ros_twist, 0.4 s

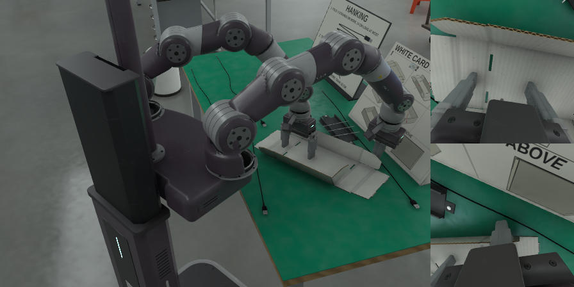R 539 -339 30, 6 16 -99, 6 -99 -16, 0. L 428 -122 15, 1 0 -100, 3 -100 0, 94. Base. Camera -518 -801 838, 54 62 -56, 72 -69 -7

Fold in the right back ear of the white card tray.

right_twist: {linear: {x: -0.092, y: -0.005, z: -0.004}, angular: {x: 0.02, y: 0.09, z: -0.01}}
right_gripper: {position: 0.000}
left_twist: {linear: {x: 0.000, y: 0.000, z: 0.000}, angular: {x: 0.00, y: 0.00, z: 0.00}}
left_gripper: {position: 0.094}
cmd_vel: {linear: {x: 0.000, y: 0.000}, angular: {z: 0.000}}
